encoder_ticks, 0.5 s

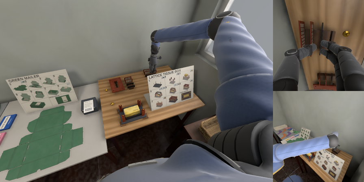R joints 100 43 -123 73 -62 11 -50, 927 -478 920, 10 -1 -100, -99 14 -10, 11, tips 0 -18 176, 15 16 178, -15 16 178. Torso joints 774. Base. Head -19 48. Camera 133 -34 1587, 63 -22 -75, -33 -94 0
3185,2532,649,2879,1342,2170,1482,11,0,-18,176,15,16,178,-15,16,178,774,0,0,2048,1828,2593

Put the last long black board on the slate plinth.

3178,2536,648,2882,1349,2163,1483,11,0,-17,176,15,16,178,-15,16,178,774,0,0,2048,1828,2593
